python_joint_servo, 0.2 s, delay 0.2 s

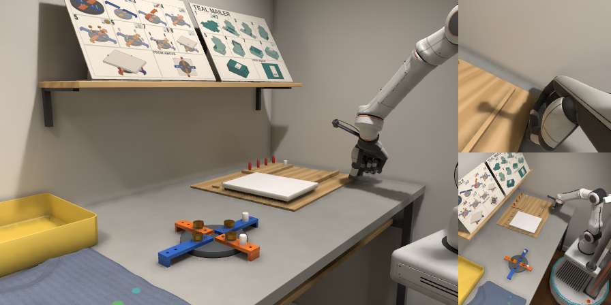R joints 15 7 125 -67 34 103, 576 -207 9, 24 7 -97, 28 -96 0, 2, tips 24 49 154, 25 82 158, 9 62 94, -14 60 84, -31 58 76. Torso joints 368. Base. Camera -278 972 358, 81 -56 -18, -57 -82 0
arm.servo_j([0.254, 0.118, 2.189, -1.171, 0.588, 1.803])
arm.gripper.move(0.002)
arm.move_thumb(0.024, 0.049, 0.154)
arm.move_index(0.025, 0.082, 0.158)
arm.move_middle(0.009, 0.062, 0.094)
arm.move_ring(-0.014, 0.060, 0.084)
arm.move_little(-0.031, 0.058, 0.076)
torso.move(0.368)
base.move(0.000, 0.000, 0.000)

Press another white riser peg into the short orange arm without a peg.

arm.servo_j([0.253, 0.128, 2.196, -1.195, 0.578, 1.836])
arm.gripper.move(0.000)
arm.move_thumb(0.024, 0.052, 0.153)
arm.move_index(0.026, 0.079, 0.157)
arm.move_middle(0.009, 0.063, 0.094)
arm.move_ring(-0.014, 0.060, 0.083)
arm.move_little(-0.030, 0.058, 0.076)
